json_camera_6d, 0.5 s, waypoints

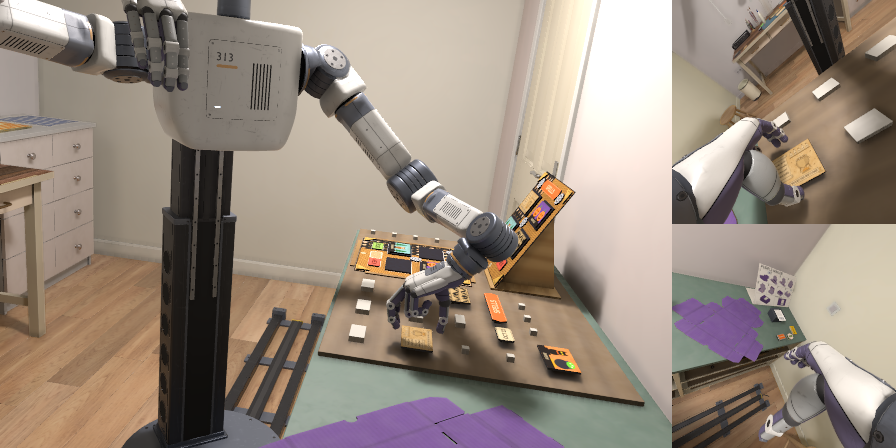R -231 -198 781, -10 96 26, 52 28 -81, 96, tips 15 -12 123, 21 106 124, 4 106 125, -13 107 122, -28 104 102. L 159 193 1119, -11 96 27, 99 13 -8, 69, tips 15 -4 125, 24 -88 125, 6 -89 125, -10 -40 66, -21 -39 60. Base. Camera 517, 10 -96 -26
{"right": {"position": [-0.231, -0.198, 0.781], "rotation": [0.851, -0.052, 0.523, 0.515, 0.277, -0.811], "gripper": 0.096, "thumb": [0.015, -0.012, 0.123], "index": [0.021, 0.106, 0.124], "middle": [0.004, 0.106, 0.125], "ring": [-0.013, 0.107, 0.122], "little": [-0.028, 0.104, 0.102]}, "left": {"position": [0.159, 0.193, 1.119], "rotation": [0.109, -0.258, 0.960, 0.988, 0.132, -0.077], "gripper": 0.069, "thumb": [0.015, -0.004, 0.125], "index": [0.024, -0.088, 0.125], "middle": [0.006, -0.089, 0.125], "ring": [-0.010, -0.040, 0.066], "little": [-0.021, -0.039, 0.060]}, "base": [0.000, 0.000, 0.000]}

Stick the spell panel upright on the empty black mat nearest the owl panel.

{"right": {"position": [-0.231, -0.198, 0.781], "rotation": [0.851, -0.054, 0.522, 0.515, 0.277, -0.811], "gripper": 0.096, "thumb": [0.015, -0.012, 0.123], "index": [0.021, 0.106, 0.124], "middle": [0.004, 0.106, 0.125], "ring": [-0.013, 0.107, 0.122], "little": [-0.028, 0.104, 0.102]}, "left": {"position": [0.158, 0.200, 1.117], "rotation": [0.129, -0.253, 0.959, 0.986, 0.137, -0.096], "gripper": 0.069, "thumb": [0.015, -0.004, 0.125], "index": [0.024, -0.089, 0.125], "middle": [0.006, -0.089, 0.125], "ring": [-0.010, -0.040, 0.066], "little": [-0.021, -0.039, 0.060]}, "base": [0.000, 0.000, 0.000]}
